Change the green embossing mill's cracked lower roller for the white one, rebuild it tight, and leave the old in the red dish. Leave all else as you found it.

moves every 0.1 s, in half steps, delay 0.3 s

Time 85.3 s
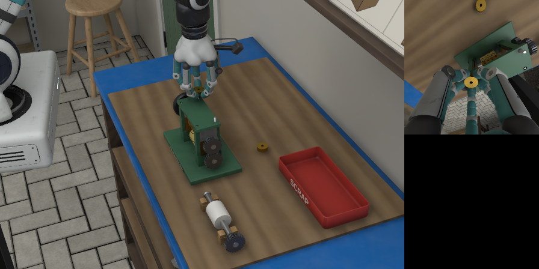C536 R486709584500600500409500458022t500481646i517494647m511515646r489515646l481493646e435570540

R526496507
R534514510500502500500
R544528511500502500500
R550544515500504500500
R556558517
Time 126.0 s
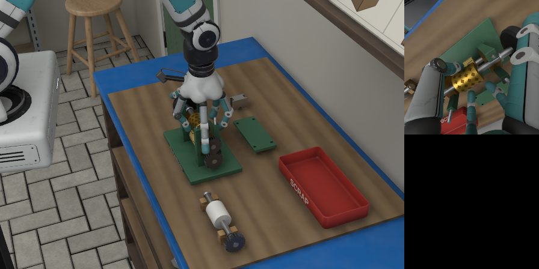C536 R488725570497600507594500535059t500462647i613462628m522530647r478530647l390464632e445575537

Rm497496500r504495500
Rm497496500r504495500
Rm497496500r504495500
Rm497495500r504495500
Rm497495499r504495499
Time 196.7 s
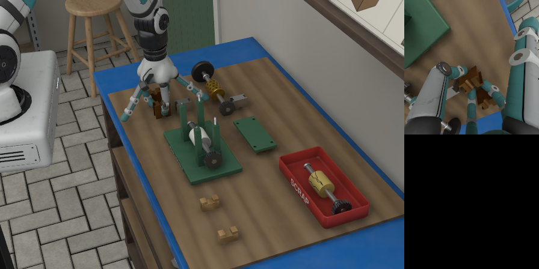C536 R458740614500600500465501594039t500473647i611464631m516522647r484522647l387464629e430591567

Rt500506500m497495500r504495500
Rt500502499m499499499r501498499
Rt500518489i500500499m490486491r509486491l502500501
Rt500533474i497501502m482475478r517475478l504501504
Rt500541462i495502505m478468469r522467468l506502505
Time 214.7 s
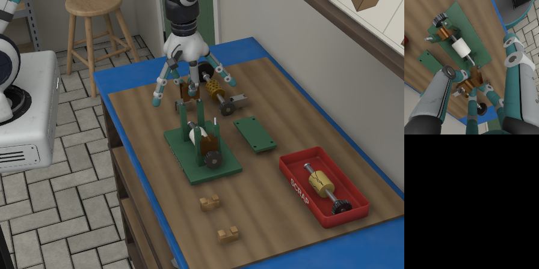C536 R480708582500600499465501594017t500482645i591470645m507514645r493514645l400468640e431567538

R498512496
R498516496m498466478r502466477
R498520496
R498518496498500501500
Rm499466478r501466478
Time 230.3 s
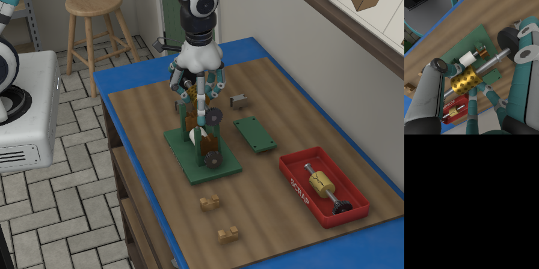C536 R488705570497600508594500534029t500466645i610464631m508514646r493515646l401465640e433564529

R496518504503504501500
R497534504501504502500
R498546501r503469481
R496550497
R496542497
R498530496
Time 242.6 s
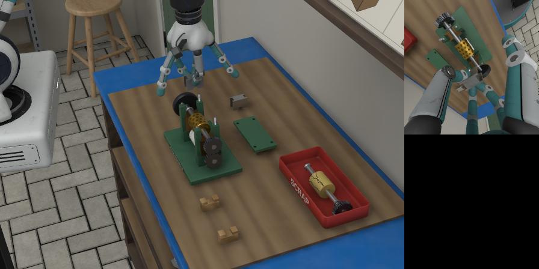C536 R484699578500600501465499594017t500482645i589471645m507514645r493514645l405469643e428563534

R514514444
R511518459
R503520476m494466476r506467476
R500518487
R497510495
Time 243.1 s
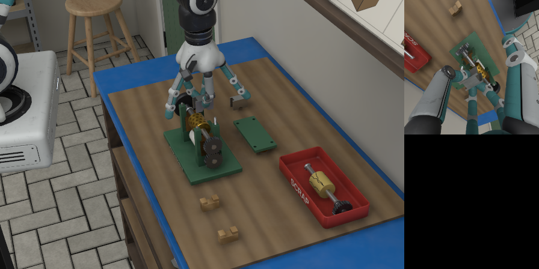C536 R489701559500600501465499594017t500482645i589471645m507514645r493514645l405469643e431562525

Rm495466477r505466476
hold
hold
Rm497466477
hold
Rr504466476
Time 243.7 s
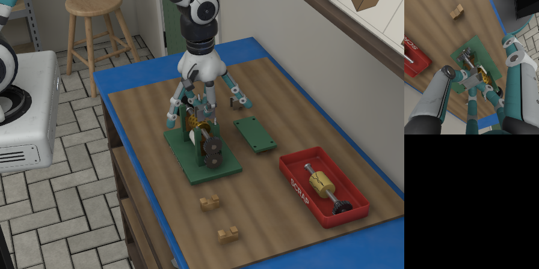C536 R489705557500600501465499594017t500482645i589471645m507514645r493514645l405469643e433563525

hold
R499500498t500540463m498466477r503466477
R499508498499500498500
R500518500496498497500
R500524500496498497500
R499526498m499466478r502466477
R498520496
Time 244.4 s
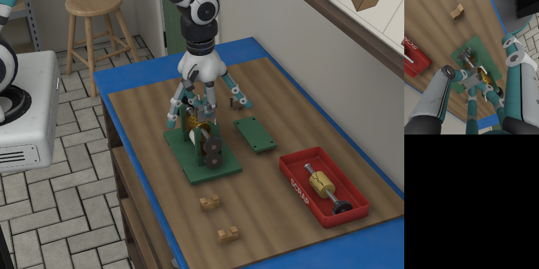C536 R489706557500600500465500594017t500482645i589471645m508513645r493513645l405469643e434563526

R498514496
R499510498
R499512498
R498518496
R498522496
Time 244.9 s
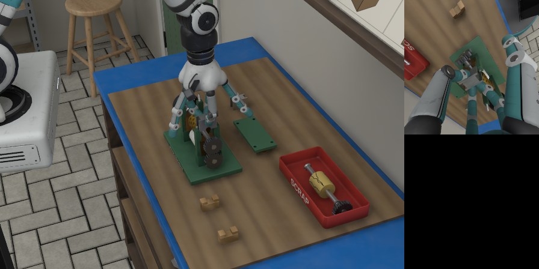C536 R490712557501600499464502593017t500482645i589471645m508513645r492513645l405469643e437566528

R498520496
Rr501466478
hold
hold
R498516496
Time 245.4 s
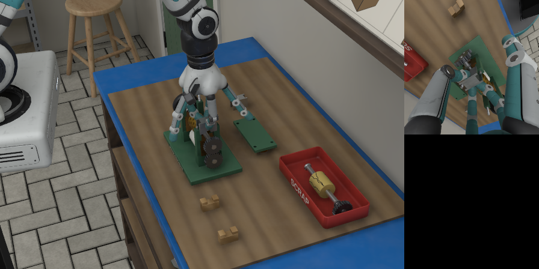C536 R490714557502600499464502593017t500481645i589471645m508513645r493513644l405469643e439568529

R498526496
R498530496
R498528496
R498524496
R498520496
hold
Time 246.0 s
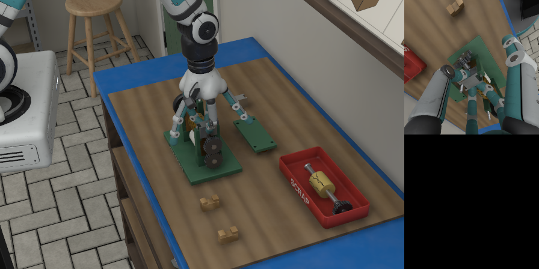C536 R490718557502600499464502593017t500481645i589471645m508513645r493513644l405469643e441569530

R498514496t500540466m481471472r519472472
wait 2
R498506496t500532477m486476481r513477481l496499497
R496498497t500512494m495491495r505491495l499500499
R496498497t500499500m500499500r500499500l499500500
Rt500499500m501500500r499500500
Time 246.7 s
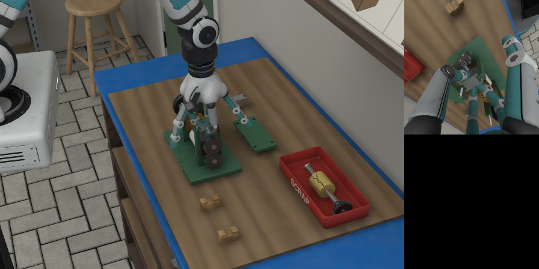C536 R490720557502600499465502594016t500482644i589471645m506514644r495514644l405469643e442571531

hold
R498500496t500500499m501500499r500500499
Rt500498500i504499498m503502500r498502500l496499498
Rr497502500l497499498
Ri504499498
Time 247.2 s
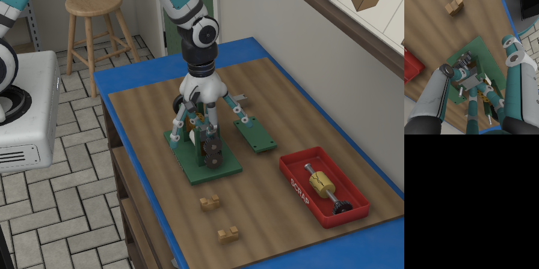C536 R490719557501600499464502593021t500479645i589471645m507516645r493516645l405469643e441570531

Rt500501500r499500500
Rt500500501i509497495m502502501r498501501l494498496
Rt500499501i515495491m503502501r497502501l489496492
Ri515495490m503502501r496502501l491497493
R499496498t500498501i511496491m503501501l489496491
R499482498r498501501l492497493
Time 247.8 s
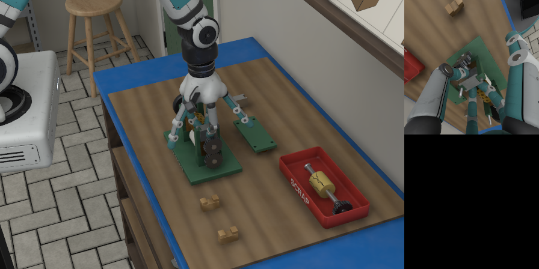C536 R490719557501600499464502593027t500478646i597469641m511518645r490518645l402468641e442570531

R499468498t500497501i502499498m502502501r498502501l493498494
R496456497t500496500i505498495m503504500r497504501
R498452501t500496500
R503458510r498502500
R508470525l499500499
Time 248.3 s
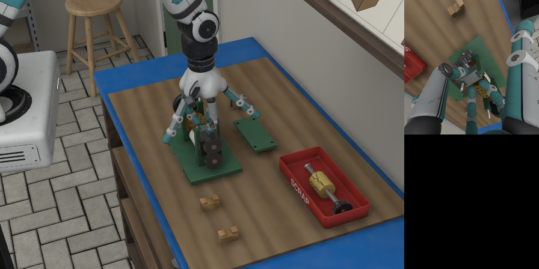C536 R490715557502600499464502593034t500475647i607465634m514520647r486520646l389464631e440568530

R514478546
R519484564i502499498
R524490584
R528494596503500501500l498499498
R532500603
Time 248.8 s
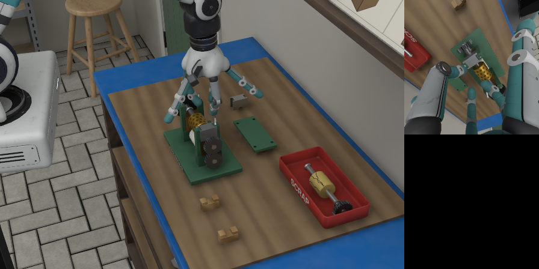C536 R492706565501600499465502593041t500471647i608465633m517523646r483523647l388464631e435565529

R532506603i504499496
R531516601
R530524599503502501500
R531534596
R528542591
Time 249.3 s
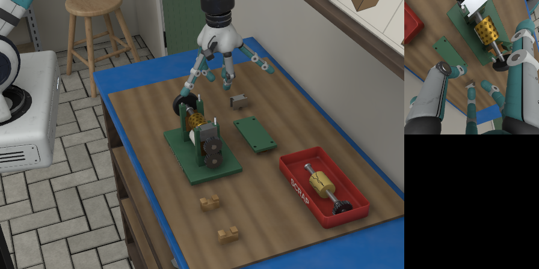C536 R501707592501600499464501593041t500471647i608465634m517523646r483523647l387463629e440575542

R524550578
R517556561
R511558539
R506554521
R503540510
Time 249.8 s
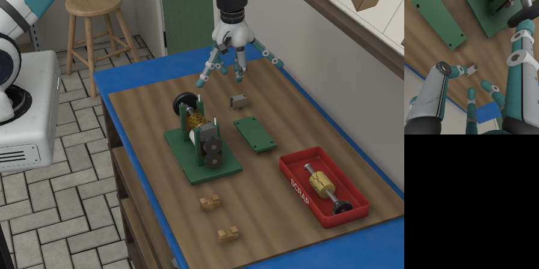C536 R508718616500600499465501594041t500471647i608465634m517523646r483523647l387463629e448595556

R499528503
R499514498
R498504496
hold
hold
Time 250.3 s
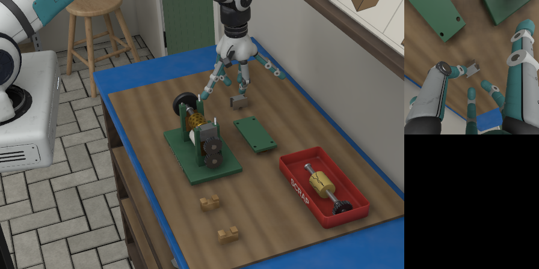C536 R510730621500600500465500594041t500471647i608465634m517523646r483523647l387463629e451608562

hold
R498512496
R500526496501498502500
R500534496
R499532498
R498528496
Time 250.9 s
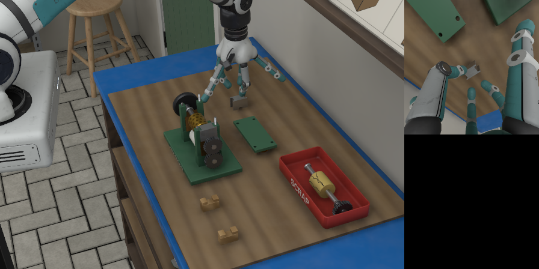C536 R510733621500600500465500594041t500471647i608465634m517523646r483523647l387463629e451609562

R498520496
R499508498
hold
hold
Rt500502500i505499495m499499500r501498500
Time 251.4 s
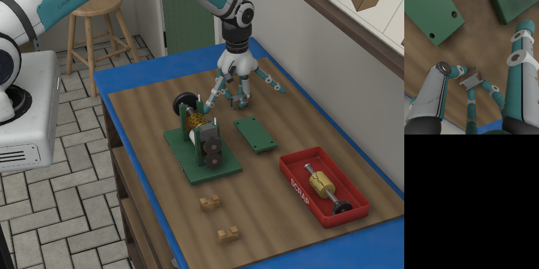C536 R510740621499600500465500594041t500471647i608465634m517523646r483523647l387463629e453615563

Rt500506500m497496500r503496500
Rr503496500
Rt500506500m497496500r503496500
Rt500506500m497496500r503496500
Rt500505500m497496500r503496500
Rt500506500m497496500r503496500
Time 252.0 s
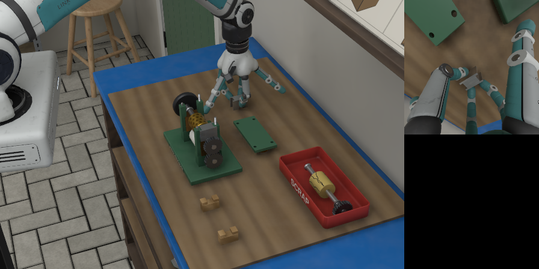C536 R510740621499600500465499594032t500477647i608465633m514520647r486520647l387463629e453616563

Rt500502499m500499499r501499499
Rt500518489i503499497m491487492r510486491l502501502
Rt500533474i500500499m483476480r518475479l505501504
Rt500541462i497501502m478468470r522467469l507502506
Rt500539464i496501503m482469472r518468471l506502505
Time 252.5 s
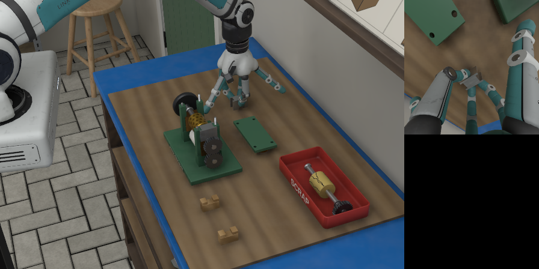C536 R510740621499600500465499594024t500481648i608465633m512517647r488517647l387463629e453615563

Ri497501502m484468473r516467472l506502505
Ri499500501m485468473r515467472l506502505
Rl506502504
R499494498i501500499m486468473r514467472l506502504
R498482496
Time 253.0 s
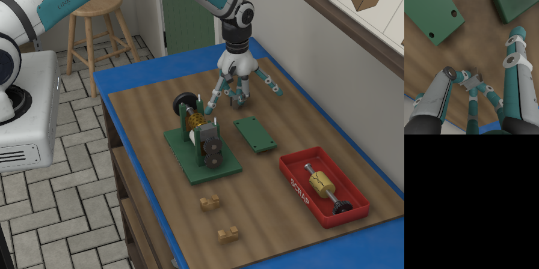C536 R510740621499600500465499594018t500484645i600468640m507516645r493516645l395466636e453616563

R498466496m487467473r514466472l505502503
R496444496
R490430489r513466472l504501502
R483414479m488467474l504501502
R475406468
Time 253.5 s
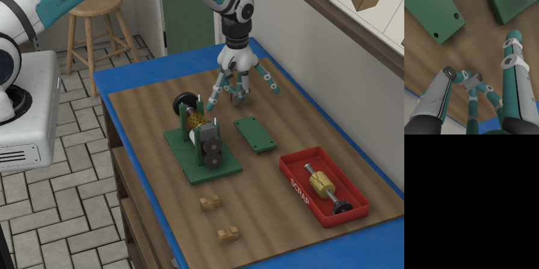C536 R510736621499600500465499594018t500484645i596469643m507516645r493516645l403469642e452613562

R466408455i504498497r512466473l504501502
R457416441
R447428430
R442442424498502501500m489467474r511466473l502501501
R438456422
